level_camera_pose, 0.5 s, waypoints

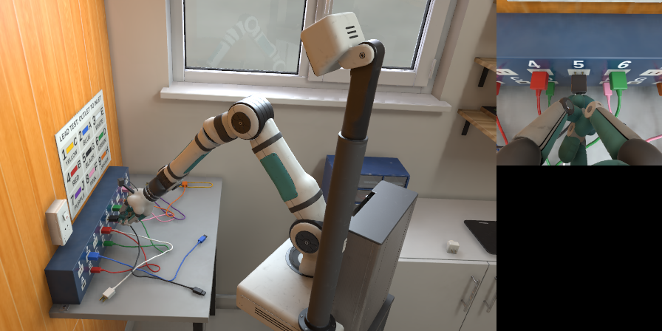R -400 851 1126, -71 71 0, 57 57 60, 11, tips 0 24 108, -23 9 81, 5 4 139, 4 -8 128, -6 -5 140. Base. Camera 944, 3 48 88, 100 -5 0
R400713531429571500557557560011t500500500i500500500m500500500r500500500l500500500 B500500500

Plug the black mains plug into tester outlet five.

R398712531429570500557557560020t500504492i503498512m487486485r504496493l517508485
